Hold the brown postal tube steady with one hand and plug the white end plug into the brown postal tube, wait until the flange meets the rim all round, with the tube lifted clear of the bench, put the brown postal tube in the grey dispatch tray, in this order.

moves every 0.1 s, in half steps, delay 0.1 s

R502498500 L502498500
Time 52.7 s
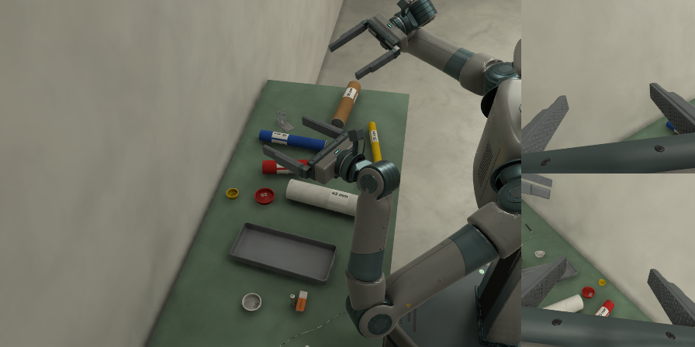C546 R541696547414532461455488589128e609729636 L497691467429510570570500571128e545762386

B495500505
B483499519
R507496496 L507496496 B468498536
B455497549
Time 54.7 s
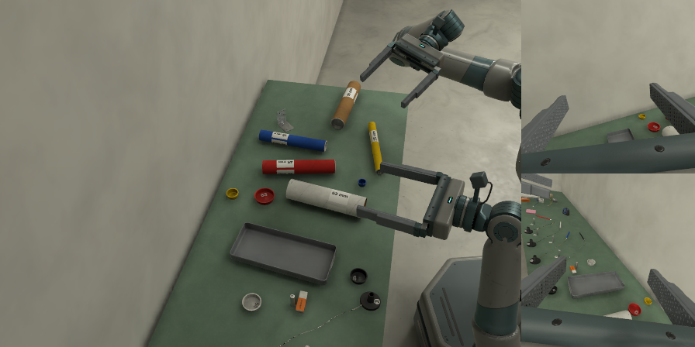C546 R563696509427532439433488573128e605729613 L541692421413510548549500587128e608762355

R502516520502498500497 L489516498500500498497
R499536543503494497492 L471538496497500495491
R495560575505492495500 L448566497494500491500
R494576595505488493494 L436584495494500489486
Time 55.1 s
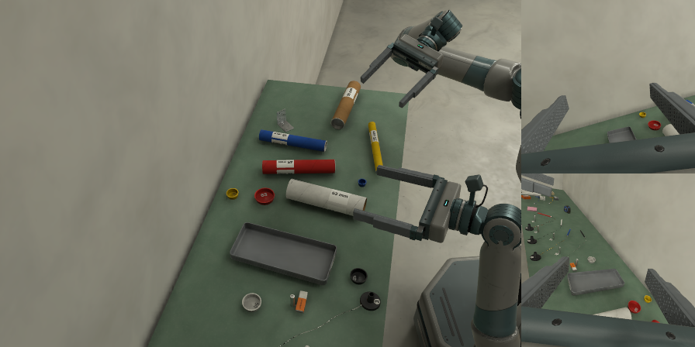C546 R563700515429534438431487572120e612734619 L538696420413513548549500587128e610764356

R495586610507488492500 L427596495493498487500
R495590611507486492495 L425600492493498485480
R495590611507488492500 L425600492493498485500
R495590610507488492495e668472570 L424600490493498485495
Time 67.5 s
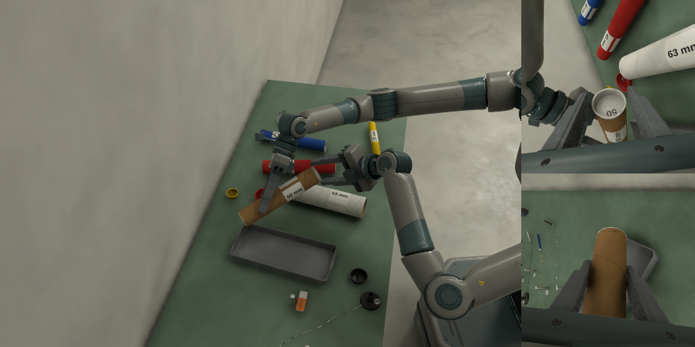C546 R477773474461564434491568572052e578745558 L522756498433556549543583464060e587754390

hold
hold
hold
L504498499500500500482
hold
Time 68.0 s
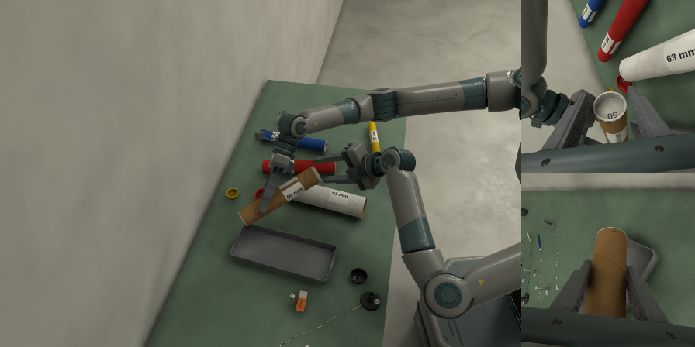C546 R477773474461564434491568572052e578745558 L523756498433556549543583464059e587754390

hold
hold
L498498498
L493500495
L486502493
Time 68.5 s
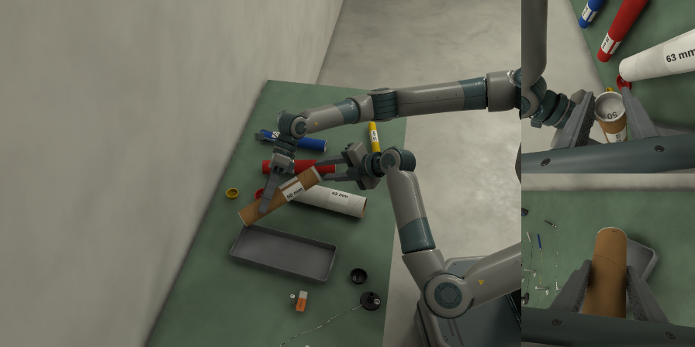C546 R477773474461564434491568572052e578745558 L522756498433556549543583464042e587754390

L481504490
L479506490
L477508487
L472510483
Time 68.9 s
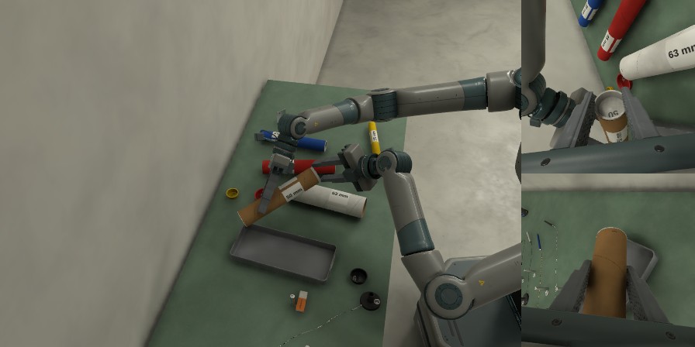C546 R476773474460564434491568572052e578745558 L520757497434556550543583464043e587754390

L470510482
L469510480
L472510482
hold
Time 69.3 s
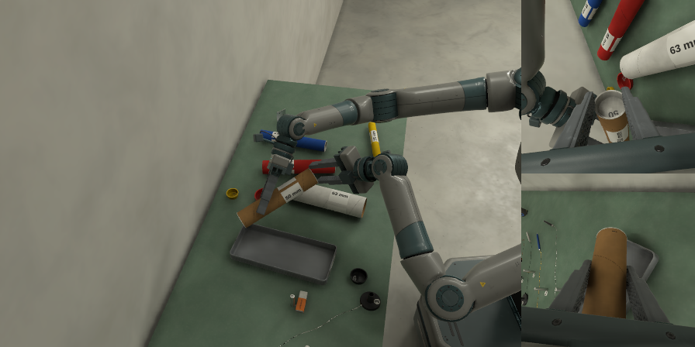C546 R476774474461564434491568572053e577745557 L518757497435556552542583464043e588754388

L476508483
L478508484498492500500
L478508484
L489506488
L509500496
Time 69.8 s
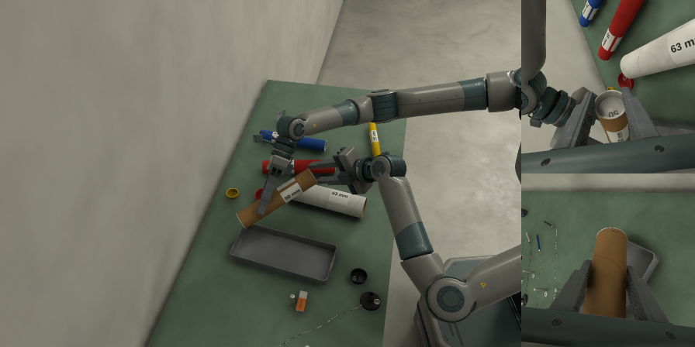C546 R476774474460564434491568572052e577745556 L518757497435555552542583464043e588754388

L530492506
L548486516
L551484520
L538486514
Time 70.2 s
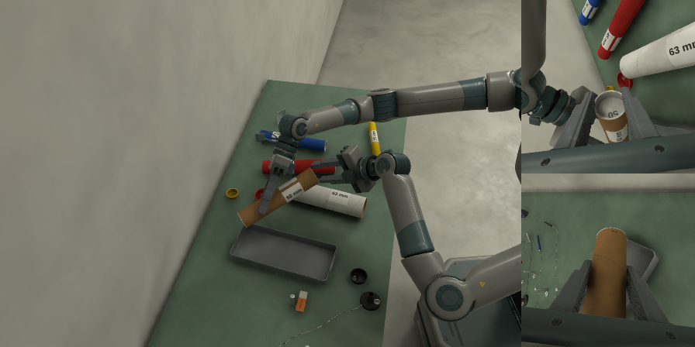C546 R477773474460564434491568572052e578745558 L522756498434556550543583465042e587754390

L520492506
hold
hold
hold
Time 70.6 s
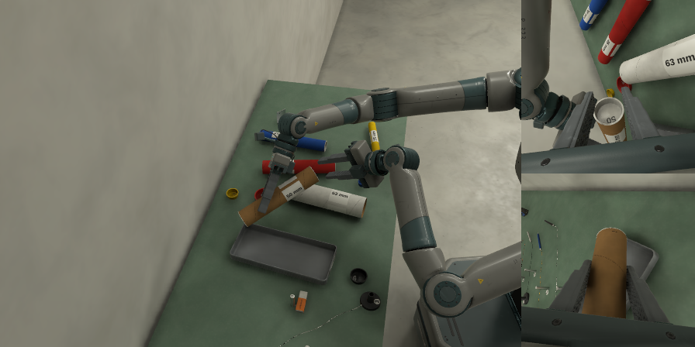C546 R477773474461564434491568572052e578745558 L525755499433556549543583465042e587753391

R503500495505504503500 L525482493
R500504492511510506500 L545466480504498499500
R499508486518516508500 L557448449509490496500
R499510484525520511500 L552438415516484490504
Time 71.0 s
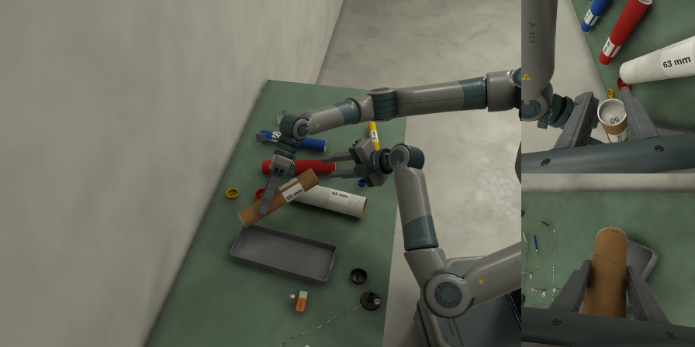C546 R477774473457566439493565576052e578744558 L530751497433555549544583467042e587752389

R500512480527524511500 L537436386524478487500
R500512480529524512500 L523438370527474484507
R500512480529524512500 L514440362529472482500
R500512480529524512500 L509440359529472482503e542500411
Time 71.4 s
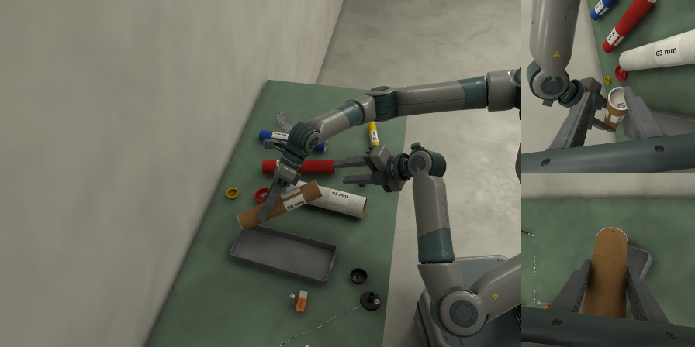C546 R476776470446571456499552585052e577742555 L535742478431554548554583485049e592751375

R500510482527526513500 L509438359531472481500e546496410
R500510482528526515500 L509440359531470481503
R500510482530526514500 L509440359531470481500
R501510484530524514500 L507440359529470482503
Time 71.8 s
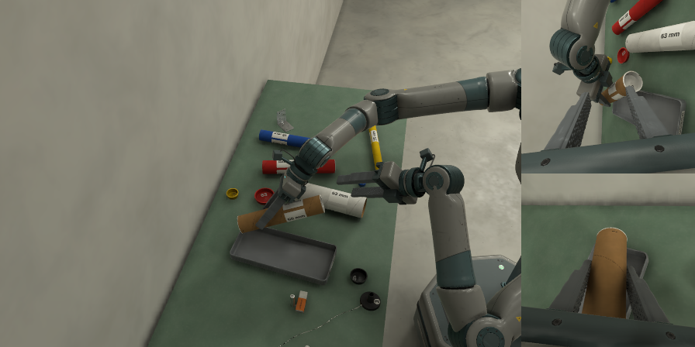C546 R476779467436572475508539592052e575740548 L536732456429553546563577508055e599750361

R501508484529524512500 L507440361529472484500
R503508483529526512500 L507440361529472484503
R503508483529526512500 L510440363529472484500
R503508485529526512500 L509438361529470482504
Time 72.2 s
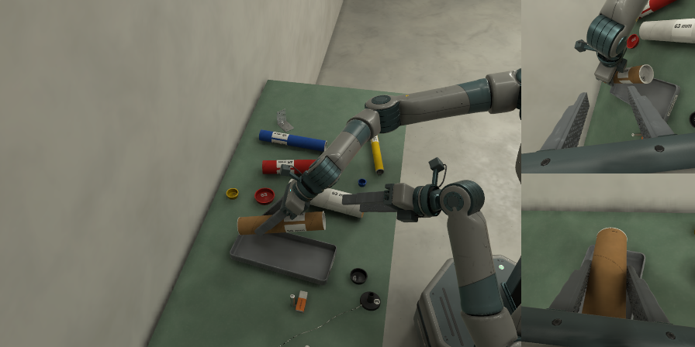C546 R475780464429570496519525595052e575738535 L537723433427553544567568530061e608747348

R503508485529526512500e507484398 L509440361529470482500
R503506485529524512500e508472392 L508440365529472484500
R503504487525522513500e512474403 L508448382525476484500
R504500491521518510500e512480414 L508456404520480488500
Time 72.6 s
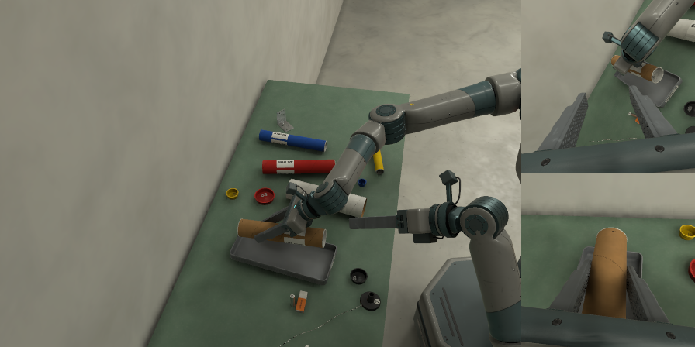C546 R476782461425564516530511595052e575735520 L538714411426553541567555550065e618742338

Re508490443 L506472440513486493500
R504496499507506503500 L504484472
R503498503
hold
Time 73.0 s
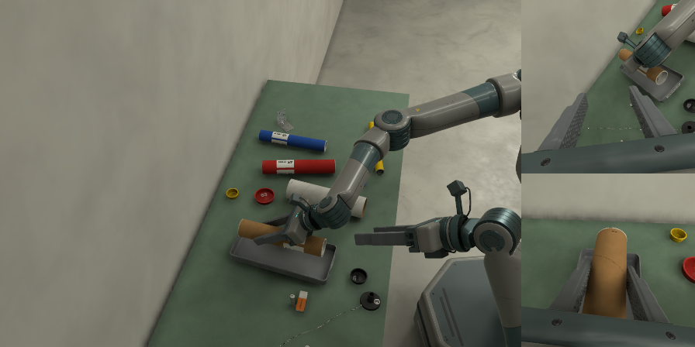C546 R476782461424561524535507594052e576733514 L539711404425553539565550557065e621741335

hold
L502498502500500500500
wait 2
R503498503
R504498507
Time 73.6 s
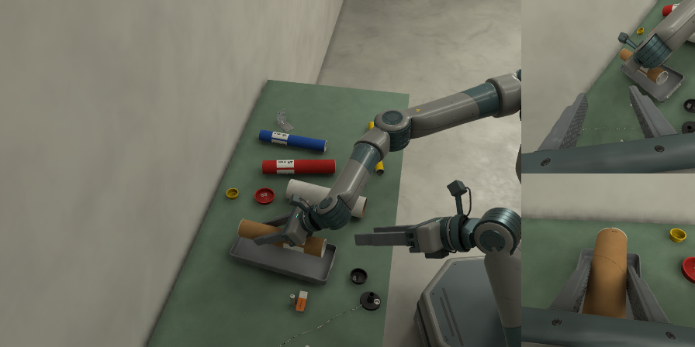C546 R476782461424561524535507594052e576733514 L539711403425553539565550557065e621741335

hold
hold
hold
hold
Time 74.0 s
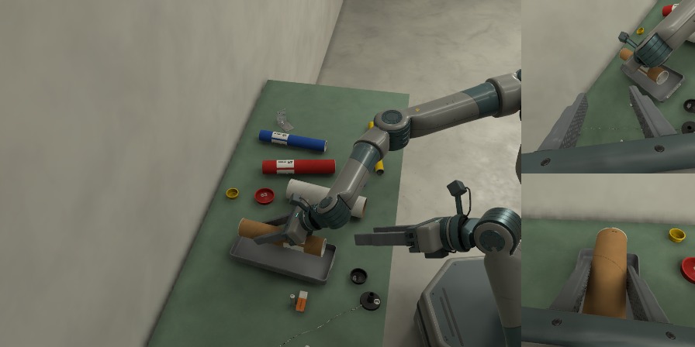C546 R476782461424561524535507593052e576733515 L538711404425553539565550557065e621741335

R506522499e503500485
R507546496498500500500e504510481
R507560496
R506560499
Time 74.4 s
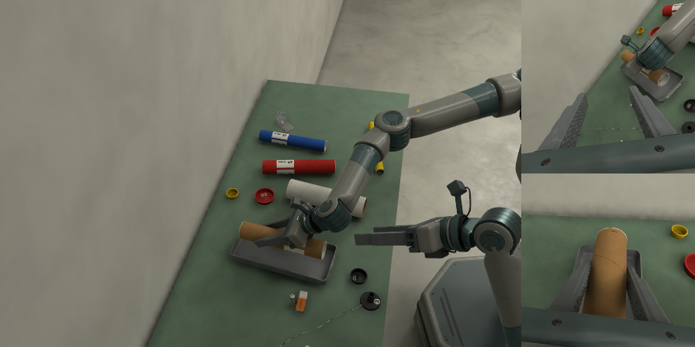C546 R476788460424561524535507593052e577734514 L539711404425553539565550557065e621741335

R504552501
R504542501
R504528501
R502516502500500500520
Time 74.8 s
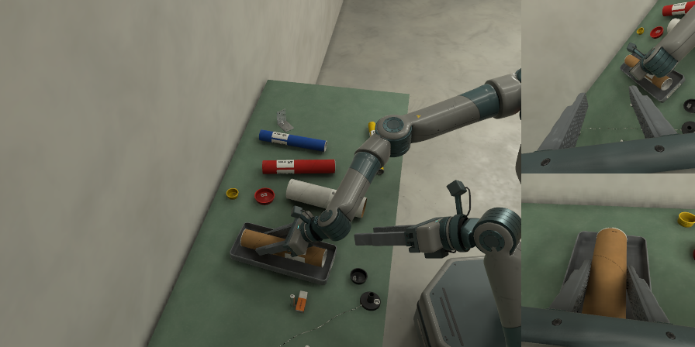C546 R476796460424561523535507593052e578738512 L538711404425553539565550557065e621741335

hold
hold
hold
hold
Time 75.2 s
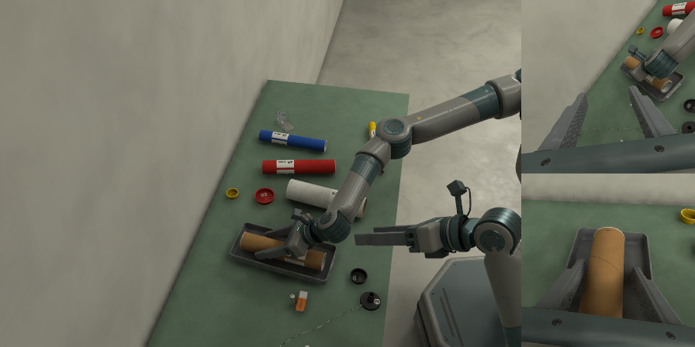C546 R476797460424561523535507593072e578739512 L539711404425553539565550557065e621741335

hold
hold
R514456499
R525414495
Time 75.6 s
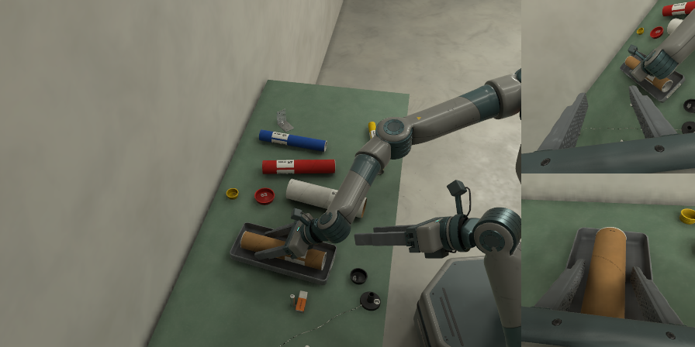C546 R477796460425561523535507593072e578738512 L538711404425553539565550557065e621741335

R543380491
R557372488 L505496503
R568374483
R572382481
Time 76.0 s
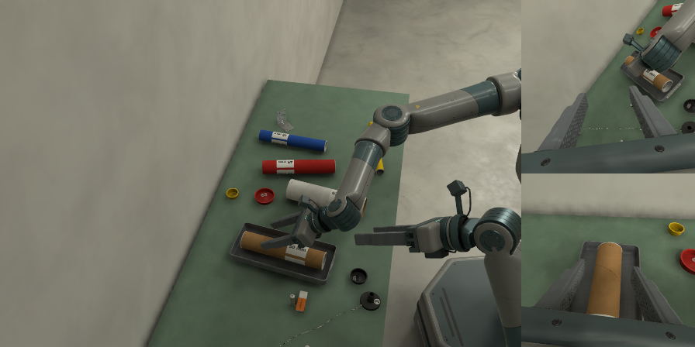C546 R484777458424561523534508594072e575728518 L539711404425553539565550557065e621741335

R556416486
R535450493
hold
R507492503
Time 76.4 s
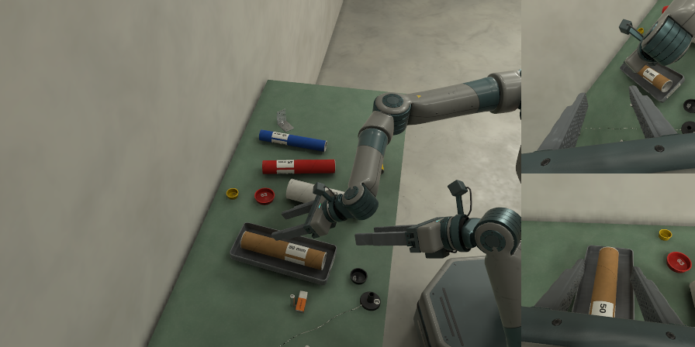C546 R491767456424561523535508593072e575722519 L539711403425553539565550557065e621741335

hold
hold
hold
hold
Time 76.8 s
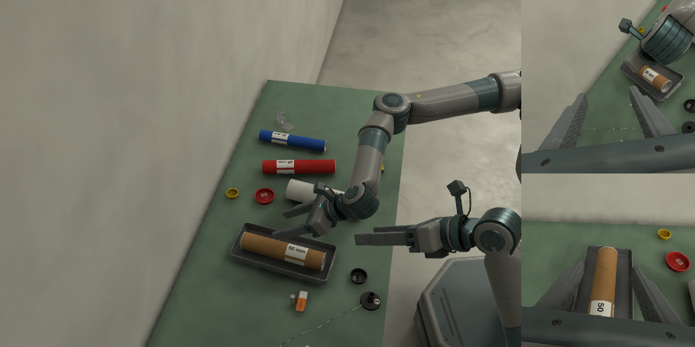C546 R491767456424561523535507593072e575722519 L539711404425553539565550557065e621741335

hold
hold
hold
hold
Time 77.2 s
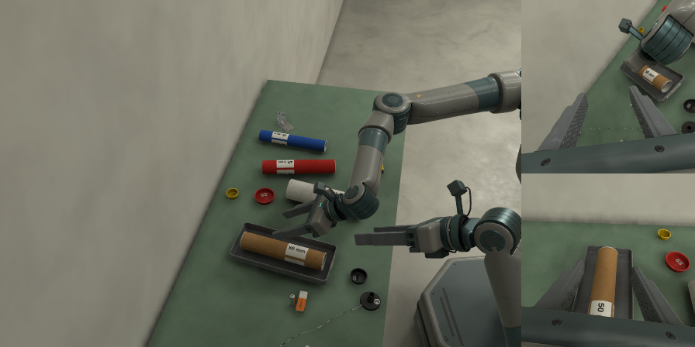C546 R491767456424561523535507593072e575722519 L539711404425553539565550557065e621741335

hold
hold
hold
hold
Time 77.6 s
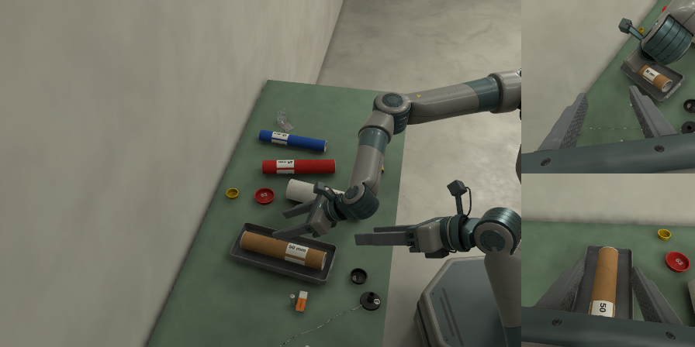C546 R491767456424561523535507593072e575722519 L539711404425553539565550557065e621741335

hold
hold
hold
hold
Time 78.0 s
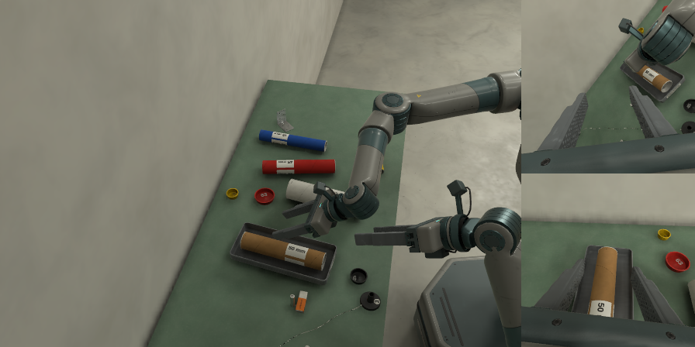C546 R491767456424561523535507593072e575722519 L539711404425553539565550557065e621741335

hold
hold
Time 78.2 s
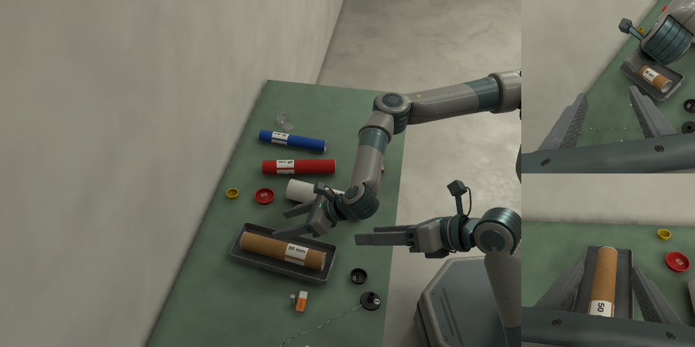C546 R491767456424561523535507593072e575722519 L539711404425553539565550557065e621741335

hold
hold
hold
hold
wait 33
done
